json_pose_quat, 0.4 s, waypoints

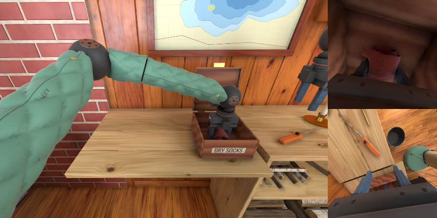R 571 -531 212, 0 0 -100, -98 19 0, 59. L 639 -284 5, 0 0 -100, -4 -100 0, 62. Head -2 29. Camera 152 -11 435, 87 -3 -49, -4 -100 -1
{"right": {"position": [0.571, -0.531, 0.212], "rotation": [0.000, 0.636, -0.772, -0.001], "gripper": 0.059}, "left": {"position": [0.639, -0.284, 0.005], "rotation": [0.001, -1.000, 0.022, -0.002], "gripper": 0.062}, "head": [-0.040, 0.501]}

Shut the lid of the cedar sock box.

{"right": {"position": [0.570, -0.531, 0.212]}, "left": {"position": [0.639, -0.284, 0.006], "rotation": [0.001, -1.000, 0.022, -0.001], "gripper": 0.105}}
